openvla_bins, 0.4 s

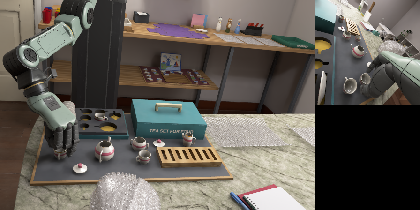R -280 120 847, -14 89 43, 86 33 -39, 29, tips 19 23 149, 20 90 150, 8 52 90, -13 49 79. Base. Camera 557, 14 -89 -43

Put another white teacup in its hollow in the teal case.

128 128 128 128 128 128 46 128 132 128 129 123 128 128 128 128 128 128 128 128 128 128
